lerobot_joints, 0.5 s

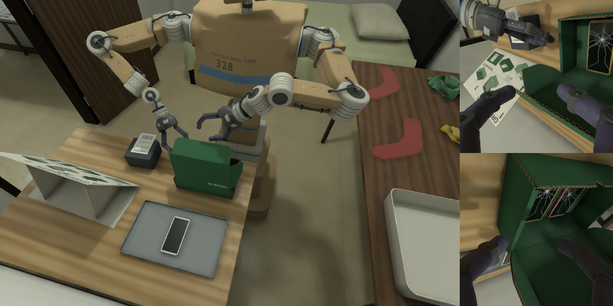R joints 77 68 -111 130 -13 -23 24, 365 -193 120, 47 57 -68, -31 82 47, 52, tips 0 -39 148, 0 30 147. L joints 86 21 -77 108 -54 -5 81, 377 -63 268, 11 -74 -67, 10 67 -73, 44, tips 0 31 146, 0 -30 147. Torso joints 497. Base. Camera 914 158 895, -59 -15 -79, -24 97 0
{"right_j1.pos": 76.6, "right_j2.pos": 67.9, "right_j3.pos": -111.2, "right_j4.pos": 130.5, "right_j5.pos": -13.4, "right_j6.pos": -22.8, "right_j7.pos": 24.5, "right_grip.pos": 41, "right_thumb_x.pos": 0.0, "right_thumb_y.pos": -39.1, "right_thumb_z.pos": 147.6, "right_index_x.pos": 0.0, "right_index_y.pos": 29.6, "right_index_z.pos": 146.8, "left_j1.pos": 86.3, "left_j2.pos": 20.6, "left_j3.pos": -77.1, "left_j4.pos": 108.0, "left_j5.pos": -53.7, "left_j6.pos": -4.5, "left_j7.pos": 81.5, "left_grip.pos": 35, "left_thumb_x.pos": 0.0, "left_thumb_y.pos": 30.7, "left_thumb_z.pos": 146.4, "left_index_x.pos": 0.0, "left_index_y.pos": -30.1, "left_index_z.pos": 146.9, "t1.pos": 497.0, "forward.pos": 0.0, "left.pos": 0.0, "turn_left.pos": 0.0}

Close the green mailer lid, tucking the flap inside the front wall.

{"right_j1.pos": 90.7, "right_j2.pos": 72.7, "right_j3.pos": -107.3, "right_j4.pos": 125.2, "right_j5.pos": -35.9, "right_j6.pos": -3.3, "right_j7.pos": 56.9, "right_grip.pos": 34, "right_thumb_x.pos": 0.0, "right_thumb_y.pos": -30.3, "right_thumb_z.pos": 146.1, "right_index_x.pos": 0.0, "right_index_y.pos": 30.0, "right_index_z.pos": 146.8, "left_j1.pos": 89.3, "left_j2.pos": 36.7, "left_j3.pos": -73.8, "left_j4.pos": 111.7, "left_j5.pos": -61.4, "left_j6.pos": 6.7, "left_j7.pos": 96.2, "left_grip.pos": 35, "left_thumb_x.pos": 0.0, "left_thumb_y.pos": 30.9, "left_thumb_z.pos": 146.3, "left_index_x.pos": 0.0, "left_index_y.pos": -29.9, "left_index_z.pos": 146.9, "t1.pos": 495.7, "forward.pos": 0.0, "left.pos": 0.1, "turn_left.pos": 0.0}
